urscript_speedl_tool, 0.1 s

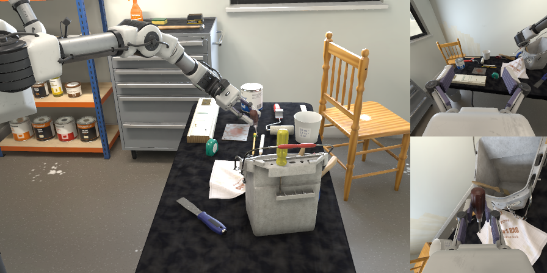R 130 602 1268, 72 45 -53, -69 49 -53, 25. L -418 434 1617, 99 7 10, 9 16 -98, 96. Camera 890, -2 47 88, 100 4 0

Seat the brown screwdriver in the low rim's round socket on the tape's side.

speedl(in_tool([0.058, -0.084, 0.050, 0.38, 0.13, -0.62]), a=5) # right
rq_move(255) # right
speedl(in_tool([0.000, 0.000, 0.000, 0.00, 0.00, 0.00]), a=5) # left
rq_move(0) # left
